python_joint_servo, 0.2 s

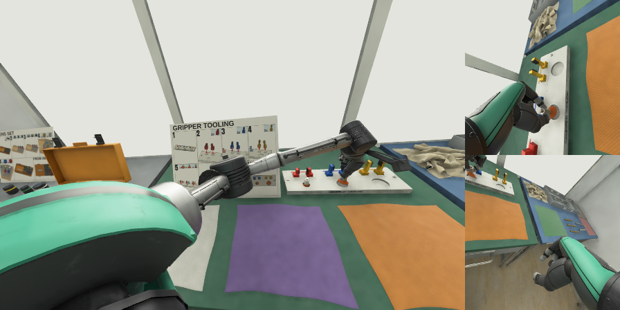R joints 50 91 -27 139 71 -74 52, 421 -272 990, 0 -1 -100, 100 0 0, 15, tips 15 26 124, 15 69 125, 6 43 74, -10 41 66, -21 39 60. L joints 75 25 -59 73 36 -76 25, 682 153 878, -1 23 -97, -99 16 5, 1, tips 16 -35 124, 16 -57 125, 7 -45 63, -10 -43 56, -22 -42 51. Torso joints 210. Base. Head 49 26. Camera 135 69 1281, 51 68 -53, 74 -66 -12
right.servo_j([0.867, 1.581, -0.477, 2.432, 1.241, -1.297, 0.905])
right.gripper.move(0.015)
right.move_thumb(0.015, 0.026, 0.124)
right.move_index(0.015, 0.069, 0.125)
right.move_middle(0.006, 0.043, 0.074)
right.move_ring(-0.010, 0.041, 0.066)
right.move_little(-0.021, 0.039, 0.060)
left.servo_j([1.310, 0.440, -1.024, 1.271, 0.633, -1.334, 0.442])
left.gripper.move(0.001)
left.move_thumb(0.016, -0.035, 0.124)
left.move_index(0.016, -0.057, 0.125)
left.move_middle(0.007, -0.045, 0.063)
left.move_ring(-0.010, -0.043, 0.056)
left.move_little(-0.022, -0.042, 0.051)
torso.move(0.210)
base.move(0.000, 0.000, 0.000)
head.move(0.850, 0.451)

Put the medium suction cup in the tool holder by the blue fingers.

right.move_thumb(0.015, 0.025, 0.124)
right.move_index(0.015, 0.068, 0.125)
right.move_ring(-0.010, 0.041, 0.065)
right.move_little(-0.021, 0.039, 0.059)
left.servo_j([1.304, 0.438, -1.025, 1.264, 0.630, -1.323, 0.441])
left.gripper.move(0.000)
left.move_thumb(0.018, -0.050, 0.119)
left.move_index(0.019, -0.042, 0.119)
left.move_middle(0.007, -0.045, 0.062)
left.move_ring(-0.011, -0.043, 0.056)
